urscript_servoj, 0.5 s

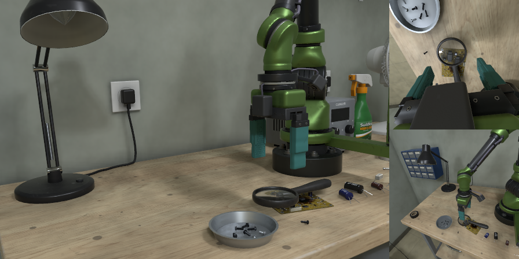R joints -39 4 -7 133 -12 50 19, 241 149 97, 1 0 -100, -1 -100 0, 94. Camera 721 656 267, -51 -85 -17, -85 52 -3
servoj([-0.6721, 0.0729, -0.1226, 2.3186, -0.2131, 0.8656, 0.3265])
rq_move(0)

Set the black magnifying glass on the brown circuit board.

servoj([-0.6724, -0.0723, -0.1160, 2.3322, -0.2856, 1.0258, 0.3033])
